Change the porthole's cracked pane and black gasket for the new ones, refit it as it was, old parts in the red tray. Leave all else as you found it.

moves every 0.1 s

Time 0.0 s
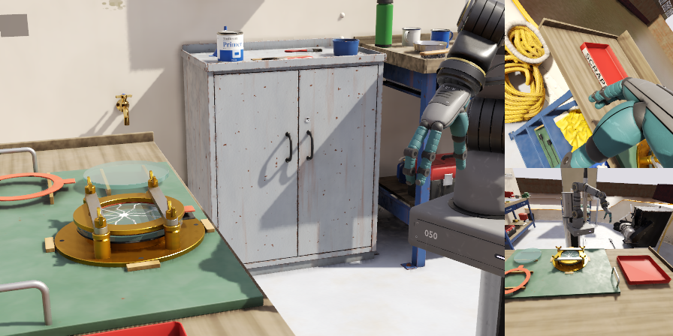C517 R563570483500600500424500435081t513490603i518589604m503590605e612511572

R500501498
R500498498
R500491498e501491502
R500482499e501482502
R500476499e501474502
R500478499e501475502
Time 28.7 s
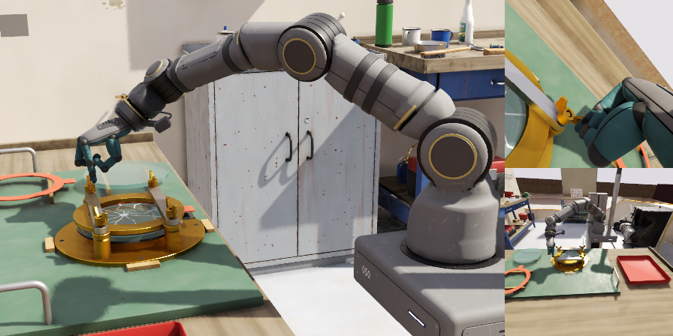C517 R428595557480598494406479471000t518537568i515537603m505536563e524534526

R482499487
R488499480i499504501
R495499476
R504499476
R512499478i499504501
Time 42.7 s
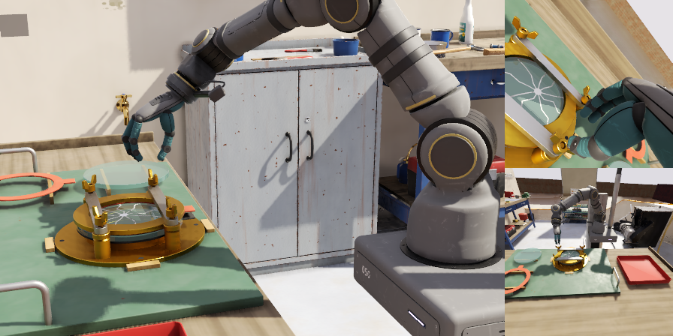C517 R455585558491600497405490470026t513521604i518558605m504561605e540515520

R501503501501500496500t500497501i500502501m500499501
R501502501501500497500
R501502502501500497500t499494501m500501500
R501502501501500497500
R501502501501499496500
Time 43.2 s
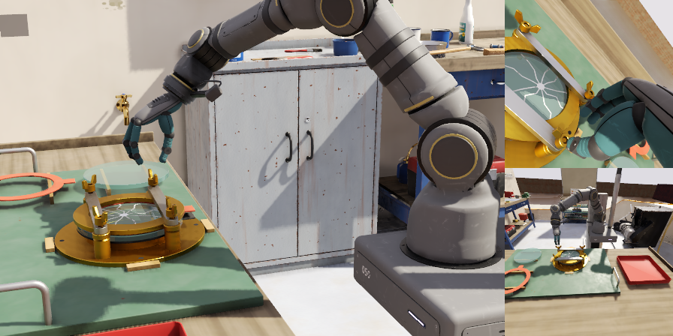C517 R455586559495600498405495470029t513519605i518560606m504561605e538517520

R501502501502499496500
R502502501
R502501501501500498500
hold
R501500500
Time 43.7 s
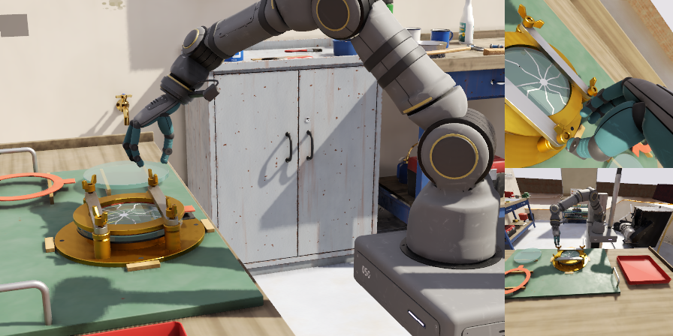C517 R456587559500600500405500469030t513518605i518560606m504561605e537518520

hold
hold
hold
R502506499500496501500
R502513500500492501500
R502518500500492500500
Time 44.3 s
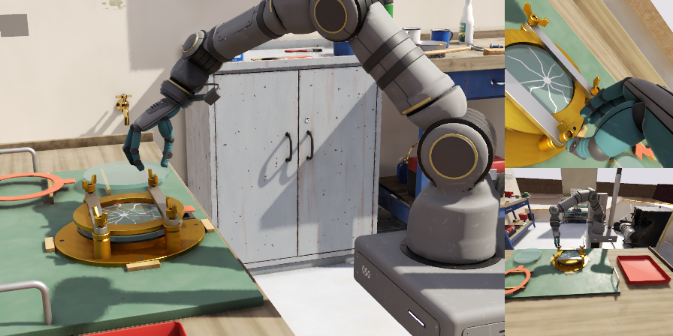C517 R456589559500600500406500465030t513518605i518560606m504561605e536519521

R502518500
R502516499
R502514499
R502510499
hold
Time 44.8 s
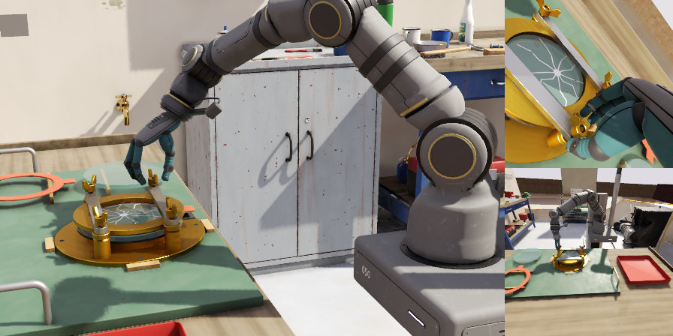C517 R456595559500600500408500462030t513518605i518560606m504561605e534521523

hold
Rt500504500i500496500m500498500
Rt500506500i500493500m500495500
Rt500506500
Rt500505500i500493499m500495500
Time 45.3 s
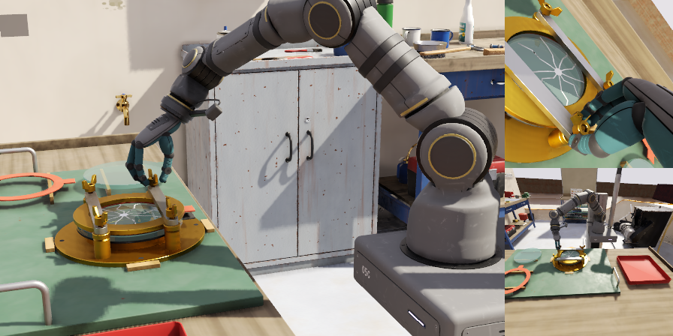C517 R456596559500600500408500462021t513523605i518555606m504557605e534521523

Rt500504500i500493499m500495500
Rt500504500i500494500m500495500
Rt500505500i499500500m500495500
Rt500500499i500501500m500495500
Rt500503499i500496499m500499500
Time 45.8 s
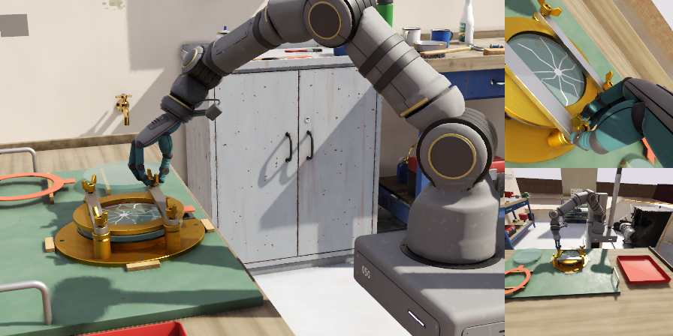C517 R456596559500600500408500462013t513526605i518551606m503551606e534521523

Rt501509497i500490497m500498498
Rt501513497i499489497m500497498
Ri499491497
hold
Rt500511496
Ri500490496m500496498
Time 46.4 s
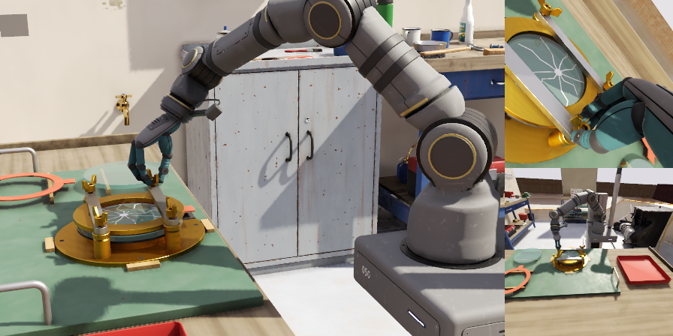C517 R456596559500600500408500462010t513528605i518549606m503551605e534521523

Rt500512496
Rt501513495i499489496m500495498
R501499500501498501500t502515495
R501499500501492501500
R501499500500485500500i499489496m501495498
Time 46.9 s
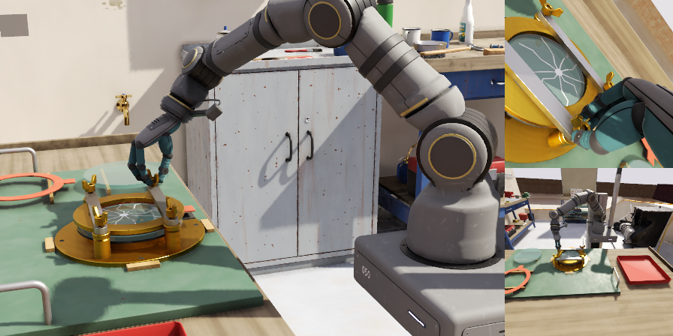C517 R456596559500600500408500460009t513528604i518549606m503551605e534521523

R502499500500479500500t501515495
R502499500500476500500
R502499499500474500500
R502498499500474500500
R502497499500476500500
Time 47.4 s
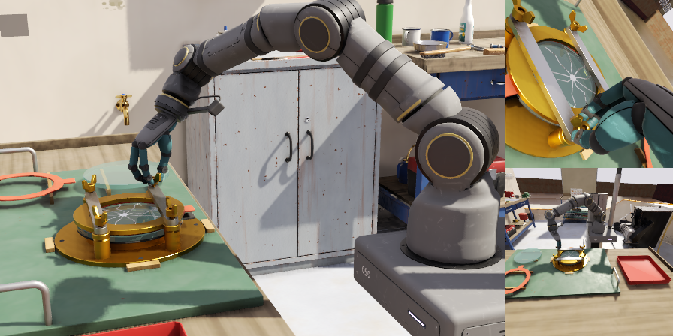C517 R456596559500600500425500434009t513528604i518548606m504551605e531527529

R502494500500480500500
R503487500
R504481501500495500500
R507482504500506500500e504491495
R510487506500515500500e508484491
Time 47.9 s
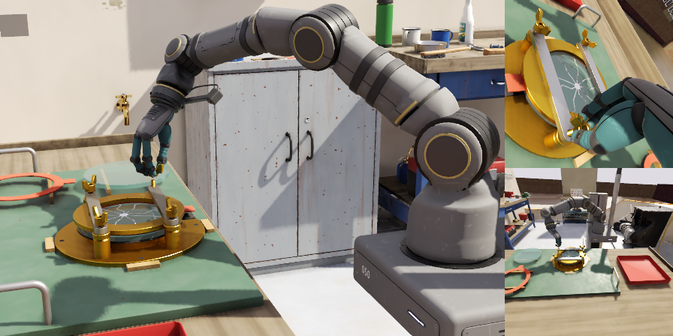C517 R457591560500600500436500423009t512528604i518548606m504551605e530530531

R512494508500521500500
R514497509500524500500
R515499510500525501500
R515500510500526500500
R515501510500526500500
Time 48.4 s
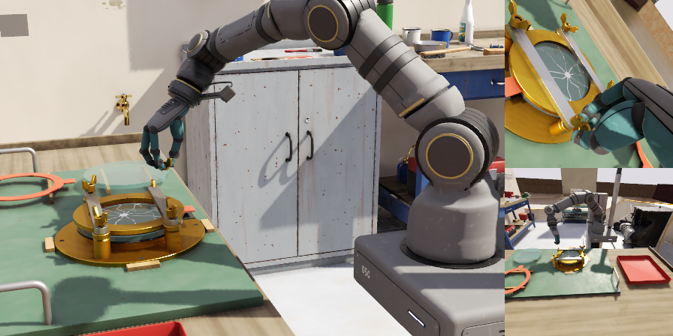C517 R461590563500600500418500443009t512528604i518548606m504551605e535521526

R514502510500525500500
R513503509500525500500
R512506508500525500500
R512513508500522500500
R513522508500518500500
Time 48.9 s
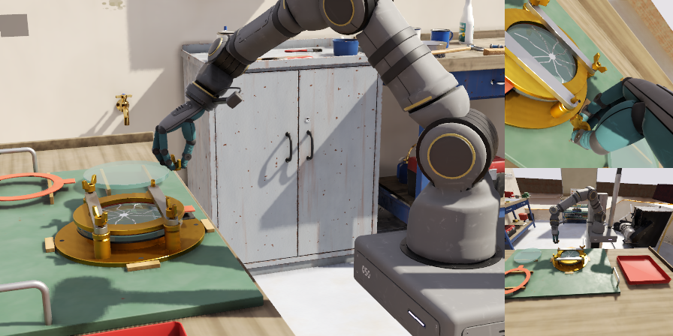C517 R466592568500600500402500478009t512528604i518548606m504551605e540516522

R510533507500512500500
R507541505
R504540502
R502534500
R502524499
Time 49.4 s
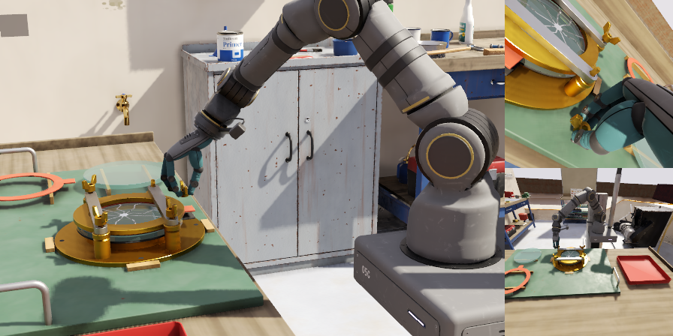C517 R468606570500600499401500488009t512528604i518548606m504551605e538519525

R502518499t502511496i499492497m500496498
R502511499t500504499i500497499m500499499
Rt500499500i500501500m500501500
Rt500499500i500501500m500502500
R501500499t500499500i500502500m500502500
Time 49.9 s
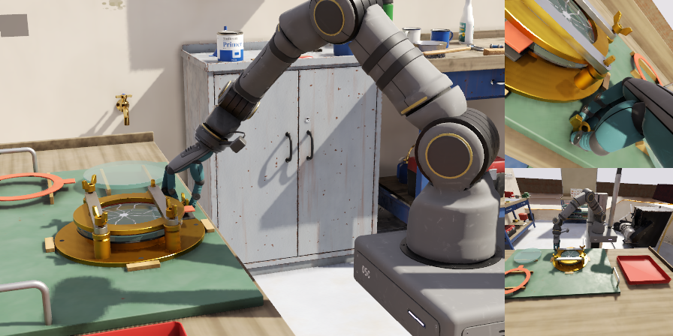C517 R469611570500600500401500488013t512526604i518550606m504553605e537520526

Rt500498500i500502500m500503500
Rt500495500i500507500m500505500
Rt500492500i500510500m500507501
Rm500505500
Rm500503500
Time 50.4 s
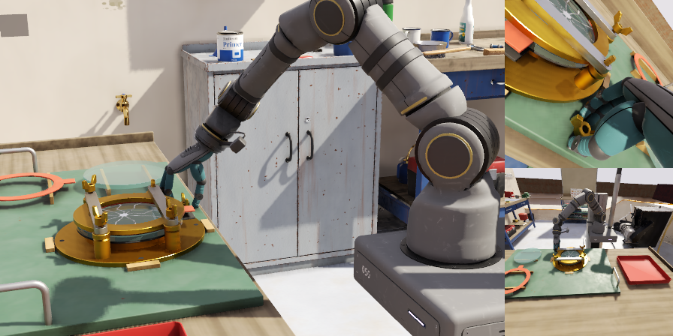C517 R468611570500600500401500488028t512519604i518559606m503560605e537520526

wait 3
Rt501500500
hold
hold
R501485499
R501470499
R501452499
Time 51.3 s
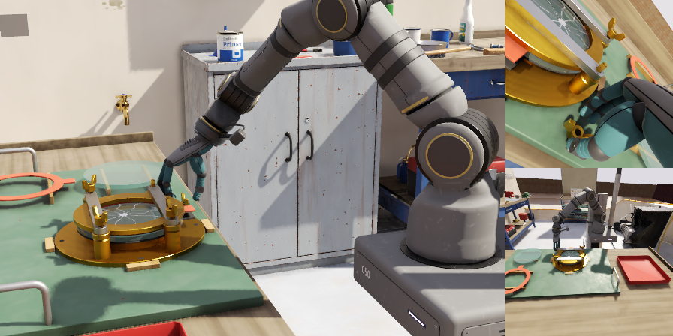C517 R468606570500600500401500488030t513518604i518561606m503561605e538519525

R498444498500501500500
R486446492500504500500
R472456485500509500500
R457471478500514500500
R447484473500517500500e477510478
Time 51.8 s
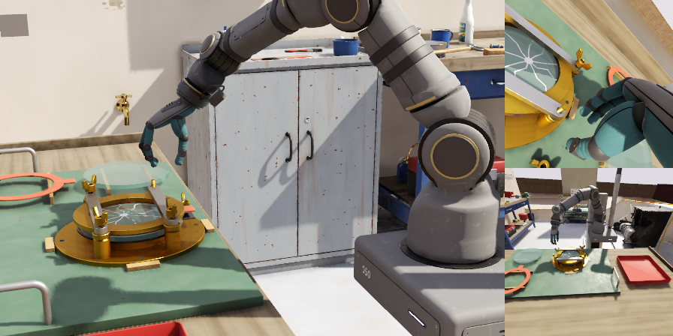C517 R459589565500600499400500498030t513518604i518561606m503561605e540515519

R442492471500518501500
R441495470501518501500
R444496471501517501500
R448497473501516501500
R457498477500513501500
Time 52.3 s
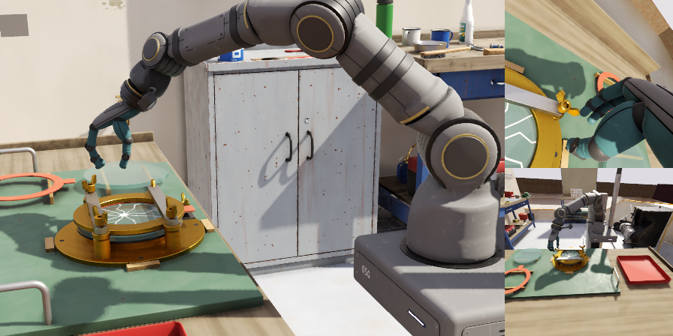C517 R436587555501600500402500521030t513518604i518561606m503561605e528523510

R466498482500511501500
R479498488
hold
hold
hold
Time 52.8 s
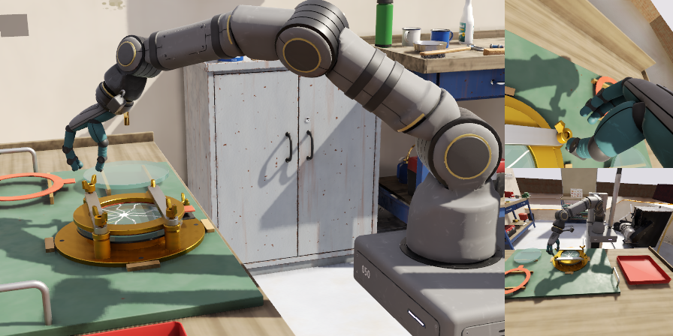C517 R429587551500600500404500529030t513518604i518561606m503561605e523528507

hold
R501507500500502500500
R502514500500503500500
R502518500500503500500
R502518500
R502517500
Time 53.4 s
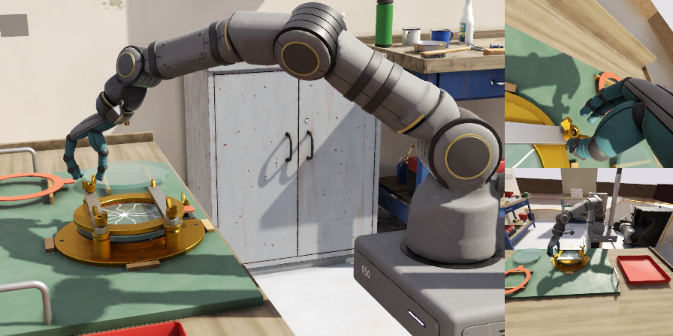C517 R429592551500600500405500531030t513518604i518561606m503561605e522530507

R501515500
R502511499
hold
hold
Rt500503500i500495499m500497500
